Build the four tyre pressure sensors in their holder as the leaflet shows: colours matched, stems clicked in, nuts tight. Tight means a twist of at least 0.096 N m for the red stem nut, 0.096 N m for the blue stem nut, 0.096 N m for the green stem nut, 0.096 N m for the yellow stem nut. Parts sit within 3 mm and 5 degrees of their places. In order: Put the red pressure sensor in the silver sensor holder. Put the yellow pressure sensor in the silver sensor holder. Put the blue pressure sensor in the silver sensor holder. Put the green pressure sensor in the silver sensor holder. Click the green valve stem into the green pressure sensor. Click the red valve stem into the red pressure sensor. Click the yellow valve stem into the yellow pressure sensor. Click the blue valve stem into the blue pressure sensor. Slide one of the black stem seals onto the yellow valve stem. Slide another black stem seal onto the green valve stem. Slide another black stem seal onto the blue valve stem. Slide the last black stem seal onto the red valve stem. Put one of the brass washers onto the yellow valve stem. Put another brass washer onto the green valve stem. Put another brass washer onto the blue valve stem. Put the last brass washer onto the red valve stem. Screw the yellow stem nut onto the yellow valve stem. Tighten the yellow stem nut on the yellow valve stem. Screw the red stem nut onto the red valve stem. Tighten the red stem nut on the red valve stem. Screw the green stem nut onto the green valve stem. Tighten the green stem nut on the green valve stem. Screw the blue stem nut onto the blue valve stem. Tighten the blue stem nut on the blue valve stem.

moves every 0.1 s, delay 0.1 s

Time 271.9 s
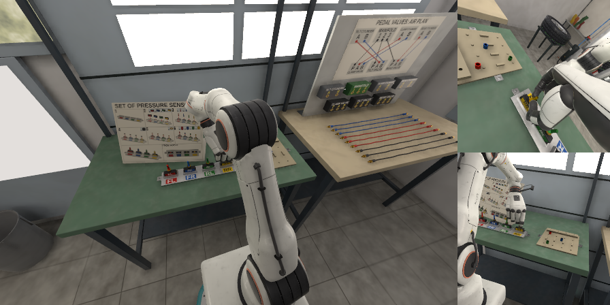C544 R498639389501600501557501418000t524552654i526581656m509564589r486560580l469559573e512544322

R499501500499553502500
R500501500499545502500
R500501500499535503500t502510496i502489495r500501499
R500500500500519503500t501504499i501496498
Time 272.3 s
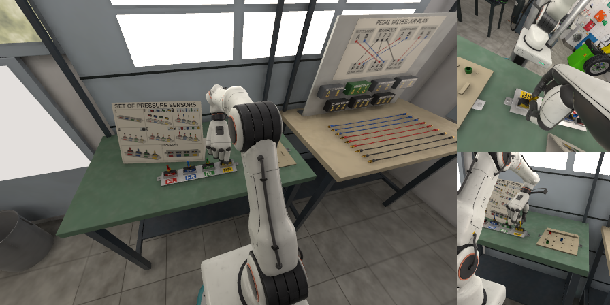C544 R498639390502600500492500400000t524552653i526581656m509564589r486560580l469559573e518546327

R500500499500507502500t500499500i500501500r500499500
R500499499r500499500
R500499499501498502500t500498500i499502500
R500499499501488501500t500498500i499502500
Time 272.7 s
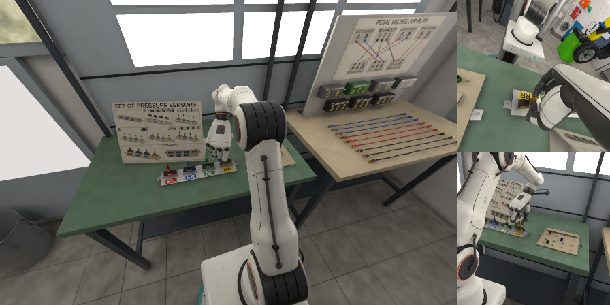C544 R498639390500600500487500401003t524550654i526583656m509564589r486560580l469559572e519546327

R500499498500477501500t501497500i500503500
R500499498500463500500
R501499498500452500500i500501500
R500499498500448499500m500500501r500500501l500500501
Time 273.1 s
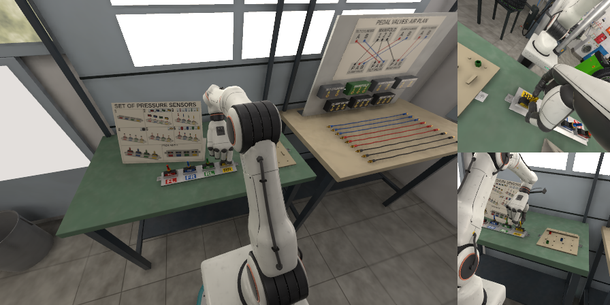C544 R498638389499600500538501408007t525547654i526586656m509564589r486560580l469559572e514545324

R501499498500447499500
R501499499500447499500t500501500
R501498499501447499500i500501500m500499501l501499501
R501498499501448499500m500498506r500498503l501498503
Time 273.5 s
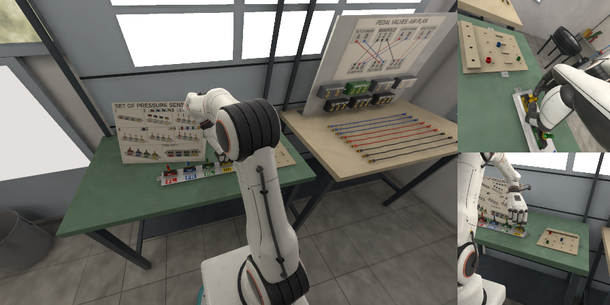C544 R499639389499600500593501463006t525547654i526586656m509564590r486560581l468559573e511538311

R501498499501448499500m500499508r500497504l501498504
R502498500501447499500m500499507r500497504l501498504
R501498499501447499500r500499503l500500502
R501498499501448500500l500500502
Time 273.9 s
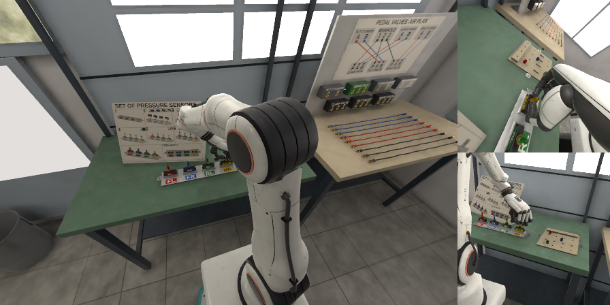C544 R500639390500600499591500541006t525547654i526587656m509562598r486556586l469557578e519529292

R501498500501450501500m500500501r500501502
R502498500502454501500t500499501m500500503r500501505l501500502
R501498500502458501500m500499504l501500502
R501498500501463501500m500500503r500500503l500500502
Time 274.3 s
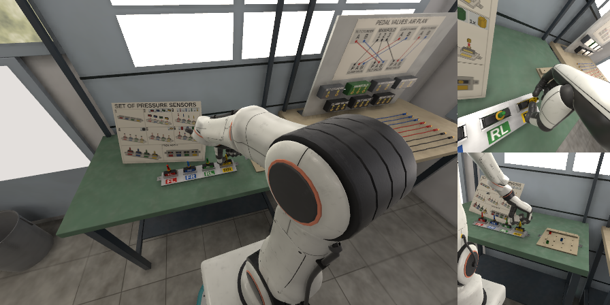C544 R500639390500600499543501590006t525547654i526587656m509562601r486557590l469557580e529527276

R501498500501472501500m500500503r499500503l500500502
R501498500502480501500m500500503l500500502
R501499500502484501500m500500503
R501499500501484501500r500500501l501499502
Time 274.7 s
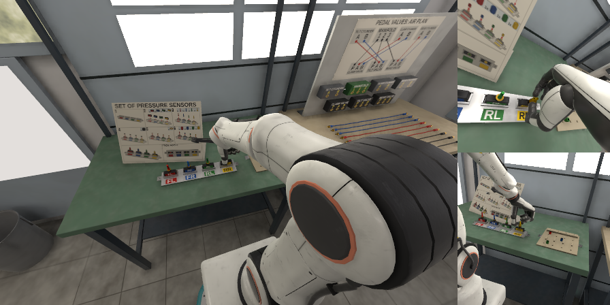C544 R500639390501600499509501600006t525546655i526587656m509561604r486557593l469557583e532527271

R501499501500484501500
R501499501500484501500
R501499501501484501500
R501499501501485501500l500500501
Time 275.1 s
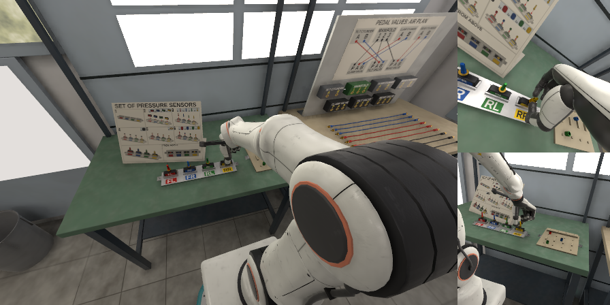C544 R499639390500600500484500599006t525546655i526587656m509561605r486557593l470556584e531527270

R501499500500486500500
R501499500500486500500
R500499500500485501500
R501500501500485501500
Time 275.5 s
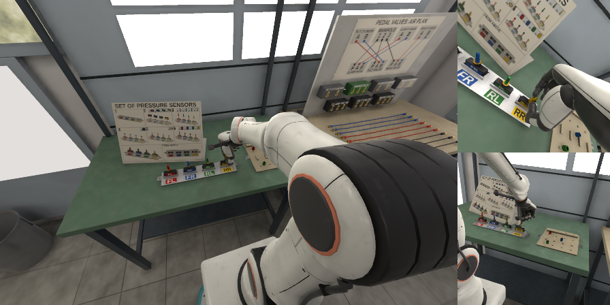C544 R499638391501600500462500592006t525546655i526587656m509561605r486557594l469556585e531527272

R500500501500485501500
R500500500499483501500
R500499500499479501500
R500499500500476501500
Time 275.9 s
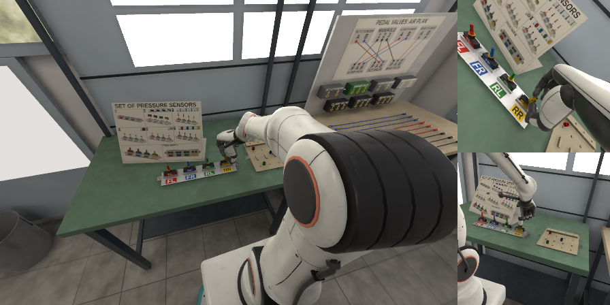C544 R499638391501600500438501579006t525546655i526587656m509561605r486557594l469556585e531527277

R500500500500476501500
R500500500500473501500
R499500500499465500500
R499500500499459500500
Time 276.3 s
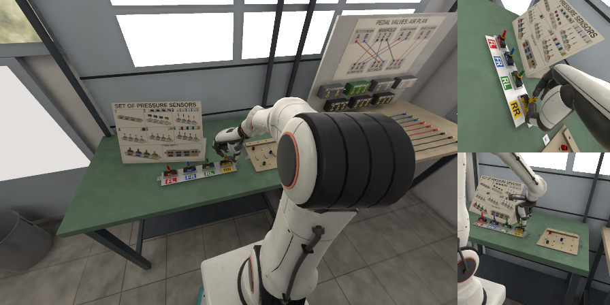C544 R499638391500600501411500545006t525546655i526587656m509561605r486557594l469556585e531528288

R499501500498454500500
R499501499498452500500
R499501499498457500500
R500501498498467500500
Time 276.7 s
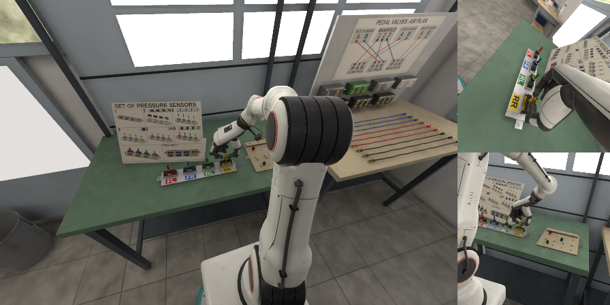C544 R498638391499600502402500478006t525546655i526587656m509561605r486557594l469556585e531534307

R501501498497482499500
R501500499498494499500
hold
R501499499499500500500
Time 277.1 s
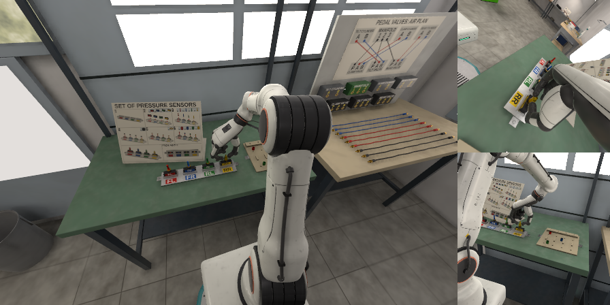C544 R498638391500600501407500462006t525546655i526587656m509561605r486557594l469556585e530536312

hold
hold
hold
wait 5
R500500498500494500500
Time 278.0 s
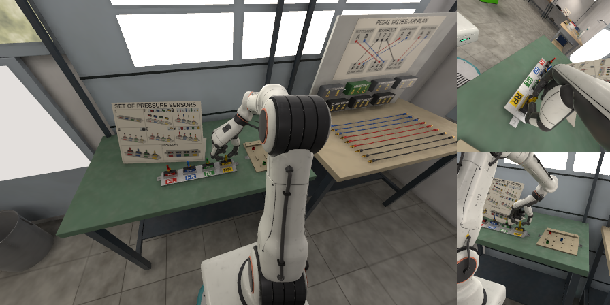C544 R498638391500600500407500462006t525546655i526587656m509561605r486557594l469556585e530536313

R500500498500489500500t500503500i500498500
Rt500505500i500495500
R500499499500498500500
Rt499504500i500495500
